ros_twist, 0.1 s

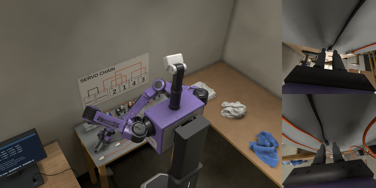R 360 -11 28, -3 -71 -70, 100 -4 0, 25. L 374 387 28, -8 71 -70, -99 -11 0, 25. Base. Camera -698 775 1550, 60 -43 -67, -58 -81 0

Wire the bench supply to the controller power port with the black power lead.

right_twist: {linear: {x: 0.000, y: 0.000, z: -0.021}, angular: {x: 0.00, y: 0.00, z: 0.00}}
right_gripper: {position: 0.025}
left_twist: {linear: {x: 0.004, y: 0.005, z: -0.021}, angular: {x: 0.00, y: 0.00, z: 0.00}}
left_gripper: {position: 0.025}
cmd_vel: {linear: {x: 0.000, y: 0.000}, angular: {z: 0.00}}
